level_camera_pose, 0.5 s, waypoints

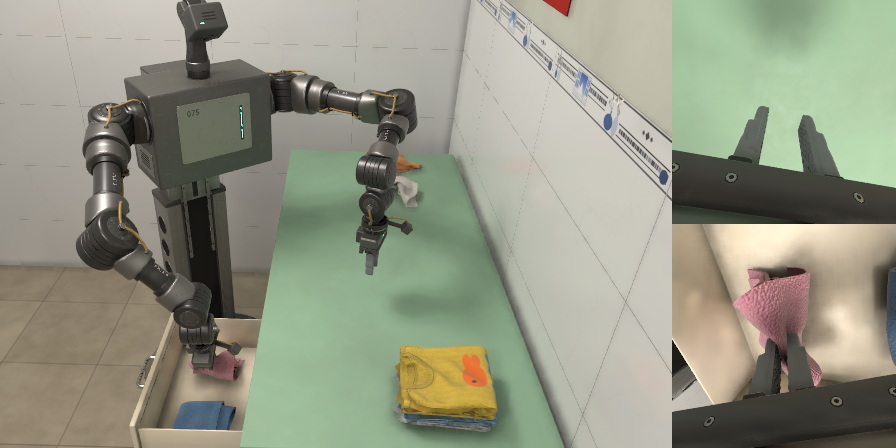R -296 1133 1124, 1 90 44, -1 44 -90, 9. L 127 936 1287, 0 100 0, -33 1 -94, 32. Base. Camera 1838, 2 53 85, 100 -3 0
R426783531501590544499544410009 L532734572500600500467501406032 B500500500

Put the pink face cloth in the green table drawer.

R426790525501592539499539408005 L532734572500600500468500405032 B500500499
